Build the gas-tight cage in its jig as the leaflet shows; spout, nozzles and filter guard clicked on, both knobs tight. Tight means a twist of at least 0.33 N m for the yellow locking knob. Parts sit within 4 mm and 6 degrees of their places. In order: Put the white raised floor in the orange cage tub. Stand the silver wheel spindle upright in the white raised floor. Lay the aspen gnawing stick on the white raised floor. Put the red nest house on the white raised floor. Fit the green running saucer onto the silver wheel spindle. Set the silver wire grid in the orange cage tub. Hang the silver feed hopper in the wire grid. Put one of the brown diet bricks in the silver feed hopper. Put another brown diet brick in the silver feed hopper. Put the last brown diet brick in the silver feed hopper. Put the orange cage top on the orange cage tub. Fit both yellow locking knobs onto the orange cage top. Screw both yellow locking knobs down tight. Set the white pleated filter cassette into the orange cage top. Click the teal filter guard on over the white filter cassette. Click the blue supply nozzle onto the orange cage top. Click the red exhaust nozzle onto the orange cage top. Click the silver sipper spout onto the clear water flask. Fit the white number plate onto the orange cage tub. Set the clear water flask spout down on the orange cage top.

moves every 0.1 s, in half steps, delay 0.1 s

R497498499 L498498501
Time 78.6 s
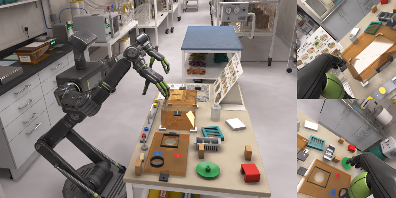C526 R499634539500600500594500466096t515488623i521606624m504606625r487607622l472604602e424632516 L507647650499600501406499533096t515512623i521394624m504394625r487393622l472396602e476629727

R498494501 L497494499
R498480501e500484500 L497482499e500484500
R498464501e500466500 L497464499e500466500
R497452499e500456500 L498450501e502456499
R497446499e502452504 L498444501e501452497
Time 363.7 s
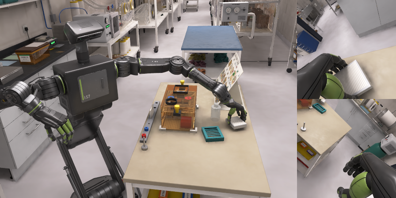C526 R407638460500600500600500496038t515520624i521574625m504573625r488574622l472576609e319617485 L613699581501600496402500480074t516496625i521408626m504407626r488408621l473411609e533628627

L451404474500526500500e489462549
L435406468503534501500e486470552
L426410463503540501500e484476549
L425412459501542502500
L422416458501544502500
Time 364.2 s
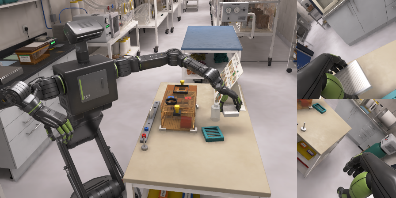C526 R407638460500600500600500496038t515520624i521574625m504573625r488574622l472576609e319617485 L596675572499600496401500511074t516496625i521408626m504407626r488408621l473411609e530620640

L420416457501544502500
L417418456501546502500
L416422454499546503500
L419428455499546503500
L422436458501542502500
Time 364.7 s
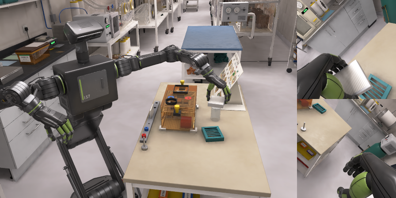C526 R407638460500600500600500496038t515520624i521574625m504573625r488574622l472576609e319617485 L575655560497600497414499550074t516496625i521408626m504407626r488408621l473411609e528617644

L440458468500532500500
L462480480498522501500
L483492492
hold
hold
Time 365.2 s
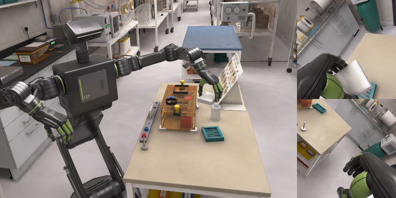C526 R407638460500600500600500496038t515520624i521574625m504573625r488574622l472576609e319617485 L566649554497600497424499565074t516496625i521408626m504407626r488408621l473411609e528616643

hold
L498498501
B501498506
B502496517
B503493530
B504490542
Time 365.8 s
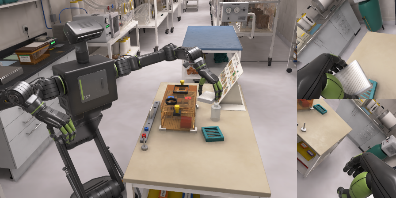C526 R411638459500600500600500499038t515520624i521574625m504573625r488574622l472576609e321617483 L567649559497600497421499562074t516496625i521408626m504407626r488408621l473411609e527616645

B505487552
B507485561
B508484568
B508483573
L498498501t498487500m501504500r500503500 B508482576
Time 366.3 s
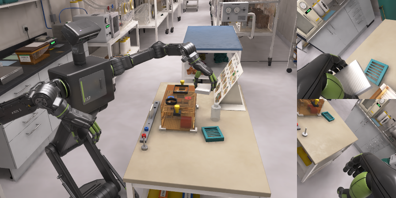C526 R435638456500600500598500521038t515520624i521574625m504573625r488574622l472576609e341617461 L566649587497600496410499543074t516496625i521408626m504407626r488408621l473411609e509616662

B509482577
B509482576
B508483573
B507484568
B506485561
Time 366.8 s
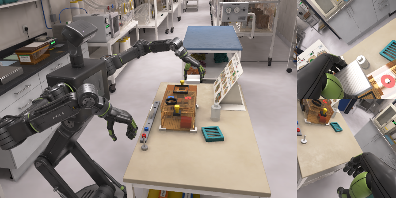C526 R467638460500600500588500547038t515520624i521574625m504573625r488574622l472576609e375617438 L555649622498600496401499516074t515496625i521408626m505407626r487408621l473411609e481617678

B506487552
B505490542
B503493530
B501496518
Lt500487500
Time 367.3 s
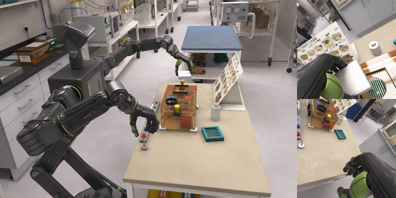C526 R485638466500600500579500561038t515520624i521574625m504573625r488574622l472576609e400617429 L545649640499600496400499500074t515496625i521408626m505407626r487408621l473411609e460617684

hold
hold
hold
hold
hold
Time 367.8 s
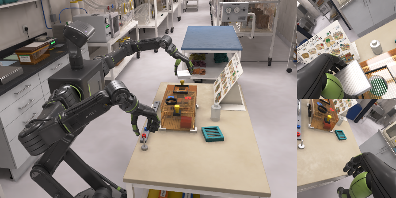C526 R485638467500600500579500561038t515520624i521574625m504573625r488574622l472576609e401617429 L545649641499600496400499500074t515496625i521408626m505407626r487408621l473411609e459616685

hold
L492498486500506500500
L486504469500516500500t501487500m499504500
L477528449503524501500
L473550440503530501500
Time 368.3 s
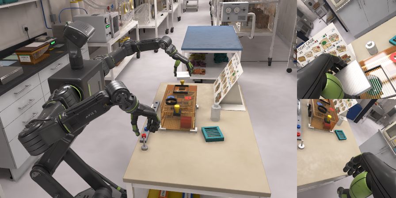C526 R485638467500600500579500561038t515520624i521574625m504573625r488574622l472576609e401617429 L543650637499600496400499507074t515496625i521408626m504407626r487408621l473411609e459617684

L480552454501522502500
L487542475500512500500
L494524492
hold
hold
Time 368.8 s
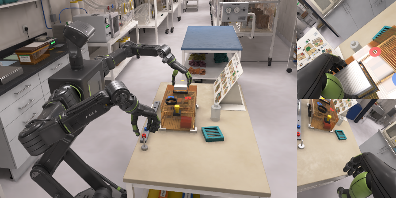C526 R485638467500600500579500561038t515520624i521574625m504573625r488574622l472576609e401617429 L540661628498600497402498521074t516496625i521408626m504407626r487408621l473411609e459619684

hold
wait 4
L496496502t499487500i500507501m501504500r500504501
hold
hold
Lr500502500
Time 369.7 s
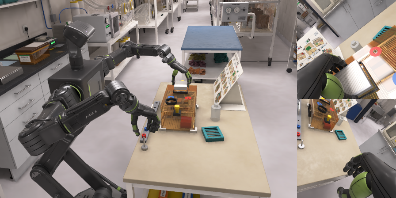C526 R485638467500600500579500561038t515520624i521574625m504573625r488574622l472576609e401617429 L539661629498600497402498521074t516496625i521408626m504408626r487408622l473411609e459619685

L500504500
L501512497500502500500
L499520498
L498520501
L496514502
hold
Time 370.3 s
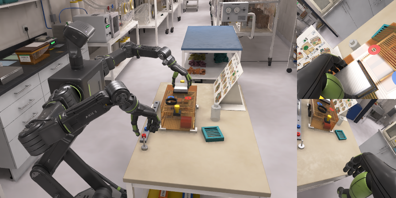C526 R485638467500600500579500561038t515520624i521574625m504573625r488574622l472576609e401617429 L540666628497600497402498522074t516496625i521408626m504408626r487408622l473411609e459620685

hold
L498500501
hold
Lt499494500i500503500m500502500r500501500
Lt500499500i500499500m500499500r500499500l500499500
Lt500502500i500498500m500498500r500498500l500498499
Lt500504500i500496500m500495500r500496500l500496499
Li500496500r500496500
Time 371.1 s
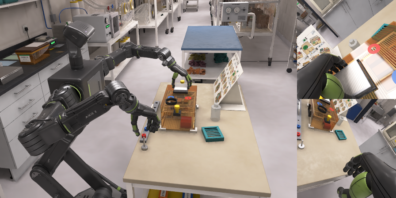C526 R485638467500600500579500561038t515520624i521574625m504573625r488574622l472576609e401617429 L540666628498600497402498522077t515498625i521406626m504406625r487406622l473410609e459620685

hold
Li500499500
Lt500502500i500501500r500498500l499494498
L498488501t500502500i500501500
L498474501t500502500
L500456496i500499500l500498499
